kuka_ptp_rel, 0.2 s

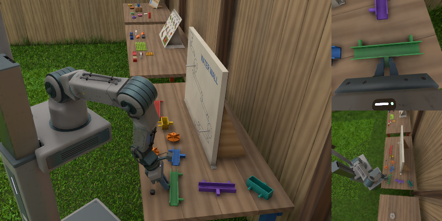R joints 85 73 23 129 9 -44 137, 284 -333 19, 32 -33 -89, -73 -69 0, 13. Torso joints 606. Base. Camera -401 -986 967, 61 60 -52, 71 -71 2

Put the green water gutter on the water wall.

PTP_REL {A1 -0.96, A2 -2.13, A3 0.37, A4 1.59, A5 1.17, A6 0.10, A7 0.75}
GRIP(0.0)
SET_torso({t1 -1.3})
